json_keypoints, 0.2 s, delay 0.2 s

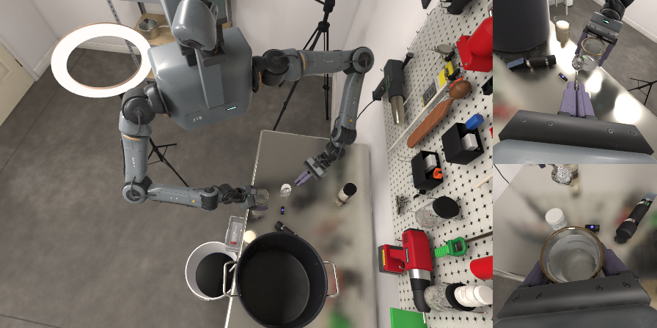R 330 105 62, 14 75 -64, 98 -21 -3, 80. L 343 272 144, 14 -76 -63, -98 -18 0, 6. Base. Camera 746 -121 1251, -46 16 -87, 36 93 -1
{"right": {"points": [312.7, 14.6, 139.5, 280.9, 115.4, 63.8, 378.4, 94.3, 60.6]}, "left": {"points": [326.7, 364.0, 219.1, 330.4, 269.9, 143.5, 356.4, 274.6, 143.6]}, "base": [0.0, 0.0, 0.000]}

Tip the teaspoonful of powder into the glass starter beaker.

{"right": {"points": [314.0, 24.3, 123.4, 289.4, 123.5, 45.9, 377.7, 104.5, 46.2]}, "left": {"points": [326.8, 364.1, 219.1, 333.6, 270.6, 143.6, 353.3, 274.1, 143.7]}, "base": [-0.2, 0.0, 0.000]}
